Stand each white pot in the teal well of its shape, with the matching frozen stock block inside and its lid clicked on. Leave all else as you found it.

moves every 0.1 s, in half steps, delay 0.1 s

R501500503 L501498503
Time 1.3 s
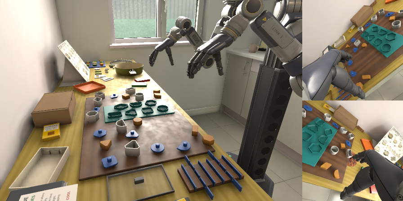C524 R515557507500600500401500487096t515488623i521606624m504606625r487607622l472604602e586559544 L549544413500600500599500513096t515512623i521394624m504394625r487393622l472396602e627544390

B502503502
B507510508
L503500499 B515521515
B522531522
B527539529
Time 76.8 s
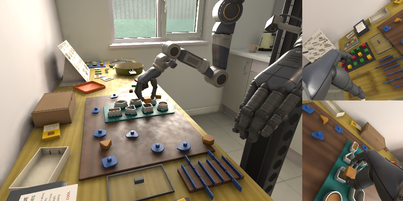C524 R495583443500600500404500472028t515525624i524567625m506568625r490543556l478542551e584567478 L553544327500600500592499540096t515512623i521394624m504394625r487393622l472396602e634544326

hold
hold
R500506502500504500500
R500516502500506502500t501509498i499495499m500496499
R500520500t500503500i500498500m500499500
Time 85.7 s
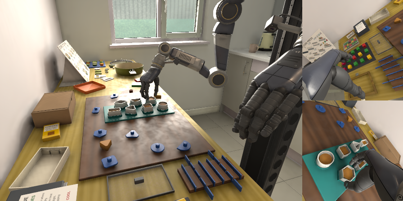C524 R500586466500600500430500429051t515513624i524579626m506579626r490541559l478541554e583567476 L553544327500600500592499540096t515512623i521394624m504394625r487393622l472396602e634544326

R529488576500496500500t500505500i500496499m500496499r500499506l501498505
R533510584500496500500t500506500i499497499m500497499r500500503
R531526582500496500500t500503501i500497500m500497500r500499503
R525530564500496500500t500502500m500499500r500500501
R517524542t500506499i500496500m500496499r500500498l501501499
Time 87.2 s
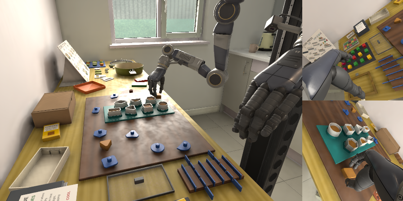C524 R508595490500600500434500425033t515523624i524570626m506571625r490540566l478539560e584567475 L553544327500600500592499540096t515512623i521394624m504394625r487393622l472396602e634544326

R502508500t500504500i500494500m500495500
Rt500504500i500494500m500495500
R500498500t500501500i500498500m501500500
R492486496500492500500t501506499i499497499m500499499r500500499l501500499
R482470488500484500500t501511497i499496498m500497498r500500497l501500497
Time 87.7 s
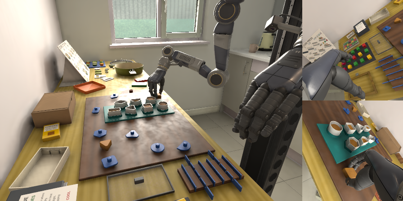C524 R507595489500600500435500424028t515524625i524566626m506568625r490540566l479539560e583567475 L553544327500600500592500540096t515512623i521394624m504394625r487393622l472396602e634544326

R468448474500476500500t501513497i499495498m500495498e448496531
R456434465500470500500t501511497i499494498r500500497l501500497
R450436463500468500500t501511498i499493499m500494499r500500497l501500497
R447450459498468500500r500500497
R445470459500468500500r500500497l500500498
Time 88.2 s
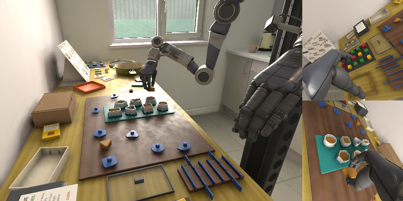C524 R495580480500600500458500409026t515526624i524566626m506567625r490540561l479539555e565565483 L553544327500600500592499540096t515512623i521394624m504394625r487393622l472396602e634544326

R447488459500466500500i499493498r500500497l500500498
R447498457498466500500
R447500459498468502500t501512497r500501498l500501498
R447498459500468502500
R447498459500468502500
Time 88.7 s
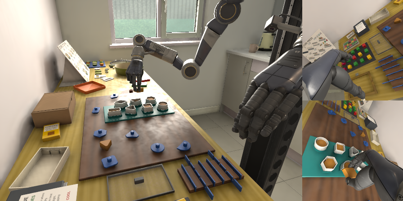C524 R480579468500600500489500401026t515525624i524565626m506567625r490541558l479540552e548557486 L553544327500600500592500540096t515512623i521394624m504394625r487393622l472396602e634544326

R447498459500468502500i499494498r500501499l500501499
R447500459500468500500
R449504459500468500500
R452512463498468502500r499501499l500501499
R464518472498474502500
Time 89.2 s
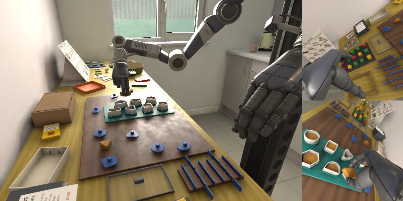C524 R465580457500600500519500402026t515525624i524565625m506567625r490542557l478541551e530544484 L553544327500600500592500540096t515512623i521394624m504394625r487393622l472396602e634544326

R478518482500482500500
R492510490500490502500
R500502498
hold
hold
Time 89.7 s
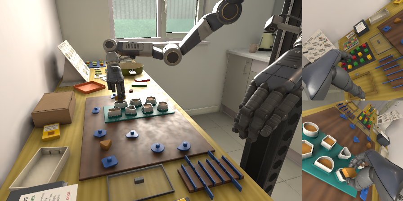C524 R462583454500600500528500404026t515525624i524565625m506567625r490542556l478542551e526540483 L553544327500600500592500540096t515512623i521394624m504394625r487393622l472396602e634544326

R502508502
R502516500500502500500t501509498i499495499m500496498r500501500
R504518500t500503500i500498500m500499500
R504516500t500499500i500501500m500501500r500499500
R502510502t500498500i500502500m500502500r500499500
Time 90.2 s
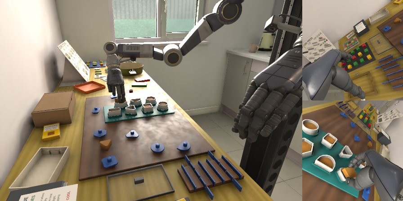C524 R462587454500600500527500404028t515524625i524566626m506568626r490542556l478542551e527540483 L553544327500600500592499540096t515512623i521394624m504394625r487393622l472396602e634544326

Rt500497500i500503500m500503500
Rt500496500i500504500m500504500
R504496498500502500500t500494500i500509500m500508500r500500503l501498502
R504484484500508500500r500499504l501498505
R502470464500518500500m500504500r500499507
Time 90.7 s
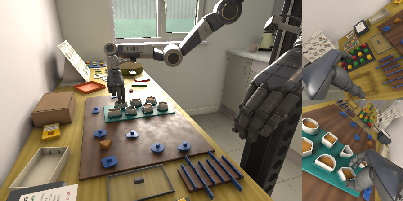C524 R462586453500600500525500403043t515518625i524575626m507576625r490541559l479540553e527541482 L553544327500600500592499540096t515512623i521394624m504394625r487393622l472396602e634544326

R499466436500526500500
R501472414500532500500t501499500i499501500m500501500r500500504l500500503
R501482404500534500500r500500502l500500503
R501494402500536500500t500499500i500501500r500500502
R501498404498536500500l500500502
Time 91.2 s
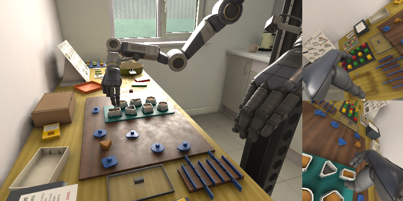C524 R462580430500600501496501400046t515516625i523577626m507578626r490541565l478540558e531546473 L553544327500600500592499540096t515512623i521394624m504394625r487393622l472396602e634544326

R501500404498536500500
R501498404500536502500
R501498404500536502500
R501502404500536500500
R501506404498534500500
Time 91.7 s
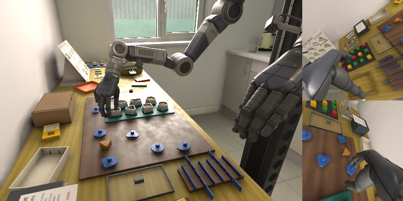C524 R461581403500600501462501407047t515516625i524578626m507578626r490541566l478540559e535547462 L553544327500600500592499540096t515512623i521394624m504394625r487393622l472396602e634544326

R501522404498534502500
R499538410500534502500
R501540430500530500500
R501528454500524500500
R502516480
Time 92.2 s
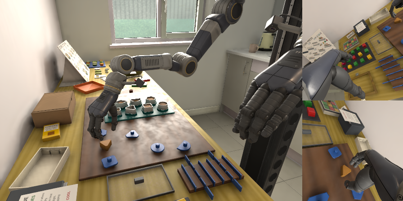C524 R461588383501600501439501420047t515516625i524578626m507578626r490541566l478540559e536545452 L553544327500600500592499540096t515512623i521394624m504394625r487393622l472396602e634544326

R500504496498504502500
hold
hold
R502498504
hold
R502504504
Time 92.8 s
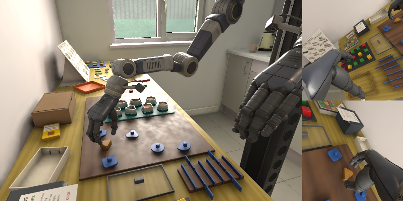C524 R461589381500600500437500423047t515516625i524578626m507578626r490541566l478540559e537545451 L553544327500600500592499540096t515512623i521394624m504394625r487393622l472396602e634544326

R502516504
R502526504t500506500i500494500m500495500
R502526504
R502518504t500506500i500494500m500495500
R502510502t500505500i500494500m500494500
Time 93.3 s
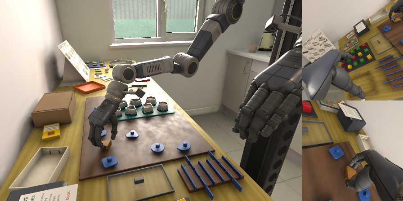C524 R461595381500600500437500423037t515521625i524573626m507573626r490541566l478540559e537545451 L553544327500600500592499540096t515512623i521394624m504394625r487393622l472396602e634544326

R500504502t500505500i500494500m500494500
Rt500500499i500499500m500494500
R502492504t500505499i499498499m500499499
R502474506t501510498i499496499m500498499r500500498l501500498
R506450522500496500500t501514497i499494499m499497498r500500497
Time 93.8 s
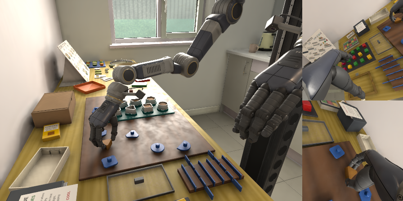C524 R461593381500600500437500423032t515523624i524569625m507570626r490541565l478540559e537545451 L553544327500600500592499540096t515512623i521394624m504394625r487393622l472396602e634544326

R515428548500488500500m499495498l501500497
R521428574500482500500i499493498m500494498r500500497
R525446594500480500500i499492498r500500497l500500498
R529470604500480498500l500500498
R529488606500478498500r500500497l500501498
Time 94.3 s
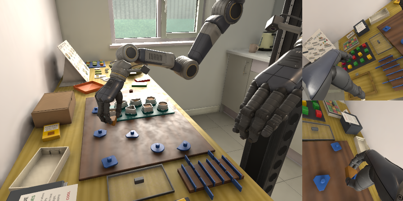C524 R466579401499600500449500414030t515524624i523569625m507569625r490540561l479540555e541552462 L553544327500600501592499540096t515512623i521394624m504394625r487393622l472396602e634544326

R529498606500478500500
R529500606500478500500r500501497l500501498
R529502606500478498500
R529506606502478498500
R527514592502480498500r500501499l500501498
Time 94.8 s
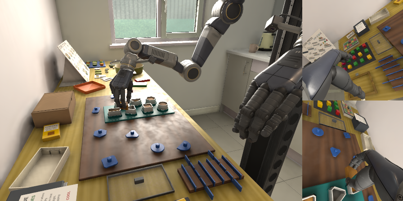C524 R474579429499600500467500406030t515524624i523569625m507569625r490541557l478541552e548558473 L553544327500600500592499540096t515512623i521394624m504394625r487393622l472396602e634544326

R519520568500484498500
R511520540500488500500
R506510518r499501499
hold
hold
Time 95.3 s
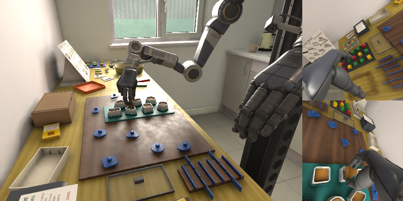C524 R477583439500600500475500403030t515524624i523569625m507569625r490543556l478542551e550559476 L553544327500600500592499540096t515512623i521394624m504394625r487393622l472396602e634544326

R502508498500506500500
R502516498500510500500t500509499i500495499m499496499
R502518498500508500500t500503500i500498500m500499500
R502516500t500499500i500501500m500501500
R502510500t500498500i500502500m500502500
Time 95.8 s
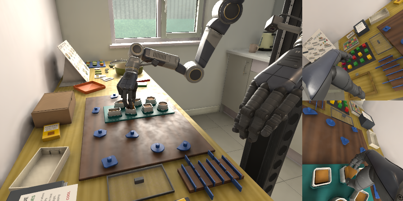C524 R477587438500600500470500405032t515523625i524569626m507570626r490543556l478542551e552560476 L553544327500600500592499540096t515512623i521394624m504394625r487393622l472396602e634544326

R500504502t500497500i500503500m500503500
Rt500496500i500504500m500504500
R502498502t500494500i500508500m500507500r500500503l500498504
R502490500r500499504l500499503
R502484500r500498507l501498506
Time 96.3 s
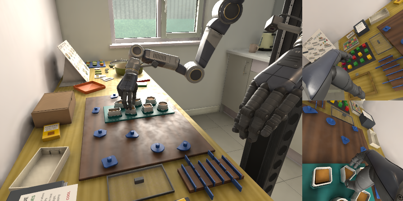C524 R477587439500600500470500405046t514516625i524578626m506577626r490542559l478540553e552560476 L553544327500600500592499540096t515512623i521394624m504394625r487393622l472396602e634544326

R502482502r500499504l501500503
R502484502r500501503l500500503
R502490502r500500502l500500502
Rr500500502
hold
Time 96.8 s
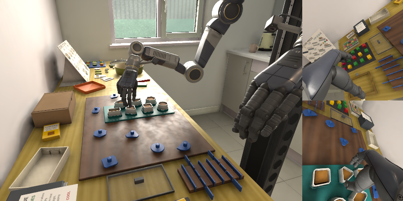C524 R477584439500600500470500404049t514515625i524579626m506579626r490541565l478540558e552560476 L553544327500600500592499540096t515512623i521394624m504394625r487393622l472396602e634544326

Rr500499501l501500501
hold
Rt500497500i499504500m499496498
Rt501489501i497513501m499480487
Rt501480500i495521500m499471472r500500501
Rt500477499i494521498m500473459l500499501
Rt500483498i494513497m501485467
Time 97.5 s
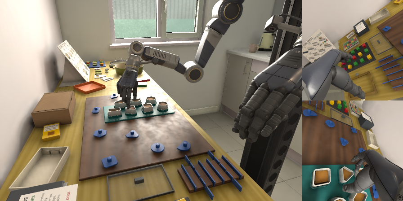C524 R477584439500600500470500404063t515497625i519600626m505548596r490540566l479539559e552560476 L553544327500600500592499540096t515512623i521394624m504394625r487393622l472396602e634544326

hold
Rm500498493
Rt500499500m500500495
hold
R502496496t500514502i500492502
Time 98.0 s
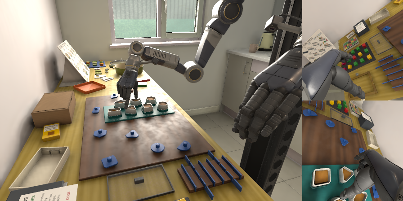C524 R477584439500600500470500404072t515488623i515605624m506543575r490540566l478539560e552560476 L553544327500600500592499540096t515512623i521394624m504394625r487393622l472396602e634544326

R502492488500502500500t500517500i500489501
R504490484500504500500t500514498i500488501
R504488482500504500500t500509493i500489494
R504492476500504500500t501511486i500488487
R504496464500506500500t501510485i501488483
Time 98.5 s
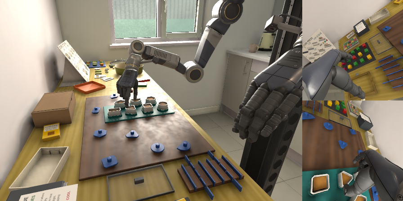C524 R477582434500600500467500405039t516510617i515585619m506543575r490540566l478539560e551560474 L553544327500600500592499540096t515512623i521394624m504394625r487393622l472396602e634544326

R507498456500508500500t501511489i501490488
R507498454500508500500t501511495i502490495
R507498454500506500500t500507498i501490499
R505498454498506500500t500503500i501495500
R505500454498508502500i500495500
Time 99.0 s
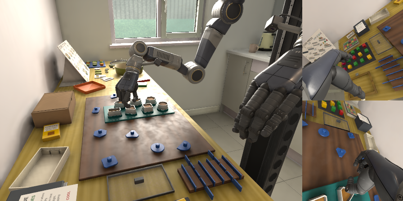C524 R479581421500600500461500408018t517523606i517569608m506543574r490540566l478539560e552560471 L553544327500600500592499540096t515512623i521394624m504394625r487393622l472396602e634544326

R505500454500508502500
R507502452500508500500t500503500
R507506454500508500500t500504500i500499500
R507512454500506500500t500501499i500498499r500500499
R505512454500506500500t501502498i501495498m500500497r500500498l501501498
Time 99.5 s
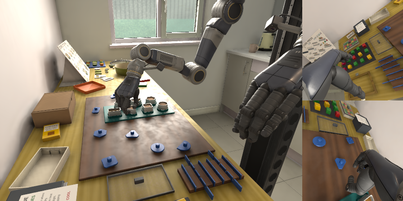C524 R480583407500600501455501411013t517526607i517566608m506543574r490540566l478539560e552559467 L553544327500600500592499540096t515512623i521394624m504394625r487393622l472396602e634544326

R505516460498506500500t500499500i500499500m501500500r501500500l501500500
R506524468498506502500t500502500i500498500m500500499r500500499l500500499
R506530476500506502500t500501501i499503501m500500502r500500501l500500501
R506530478500506500500
R504526484i500502500
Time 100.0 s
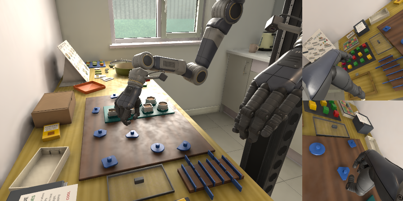C524 R481590398500600500450500414012t517528606i517566608m506543574r490540566l479539559e553559465 L553544327500600500592499540096t515512623i521394624m504394625r487393622l472396602e634544326

R502518492
R500514500
R500512504
R502508504
hold
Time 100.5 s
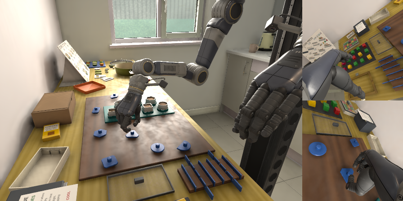C524 R481594397500600500449500414012t517528606i518566607m506543574r490540566l479539560e553560465 L553544327500600500592499540096t515512623i521394624m504394625r487393622l472396602e634544326

hold
hold
R500510502
R502520504t500504500i500496500
R502522504t500505500i500495500
R502520502
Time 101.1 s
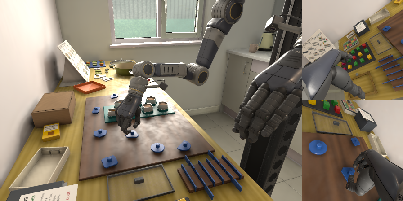C524 R481597397500600500449500414009t517530606i518565608m506543574r490540566l479539560e554560465 L553544327500600500592499540096t515512623i521394624m504394625r487393622l472396602e634544326

R502514502i500495500
R502506502i500495500
Rt500501500i500495500
Rt500503500i500495500
R500498502t500500499i500499499
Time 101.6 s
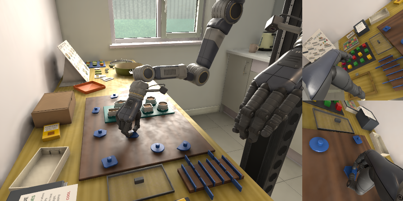C524 R481600397500600500449500414003t517533607i518558608m506543574r490540566l479539560e555560465 L553544327500600500592499540096t515512623i521394624m504394625r487393622l472396602e634544326

R500494504t501502498i501497498m500500498r500500498l500500498
R500488514500504500500t501505497i501495497m500500497r500500497
R498478528500506500500i501495497m500500497r500500497l501500497
R495460550500510500500t500506498i501493497m500500497r500500497
R493442568500512500500t500505498i501494497m500500497r500500497l501501497
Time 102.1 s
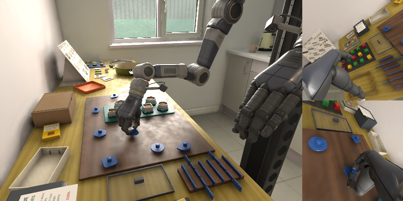C524 R481596401500600500447500415002t518534606i518558608m506543571r490540563l479539557e556561467 L553544327500600501592499540096t515512623i521394624m504394625r487393622l472396602e634544326

R491440580500512500500t500504498i501495498m500500497r500500497
R491448584500512500500t501505498i501494497m500500497r500500497l500500498
R491468584500512500500t501506497m500500497r500501497l500500498
R491486584500512500500t501507497i501493496m500500497l500500498
R491500580500514500500t500506497m500500497r500501498l500501498
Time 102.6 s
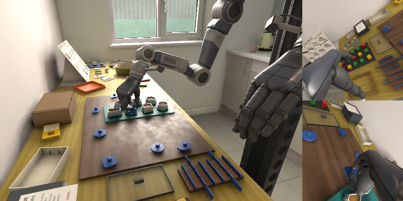C524 R478584423500600500437500422002t518534606i518558608m506543566r490541559l479540553e559563471 L553544327500600500592499540096t515512623i521394624m504394625r487393622l472396602e634544326

R491508574500514500500t500503499i501496498
R495512556502510498500m500501499r499501499l500501499
R496514538502506500500m500501501r499501500l500501500
R500510518r500501501l500500501
hold
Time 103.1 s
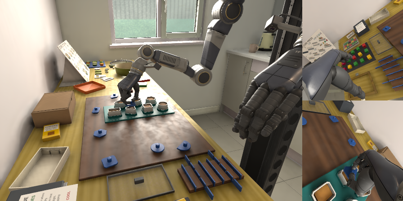C524 R476587438500600500430500429002t517534606i519558608m506544565r490542557l478541552e562564474 L553544327500600500592499540096t515512623i521394624m504394625r487393622l472396602e634544326

R502498500500500500500
hold
R500500502
R500506502500504500500
R500512500500506500500
R500516498
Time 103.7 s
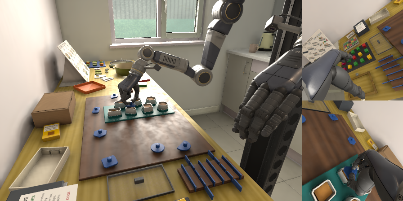C524 R476588438500600500429500430002t517534606i519558608m506544565r490542558l478541553e563564474 L553544327500600500592499540096t515512623i521394624m504394625r487393622l472396602e634544326

R502516500
R502516502
R502516502
R502518502
R502524502t500504498i500495498
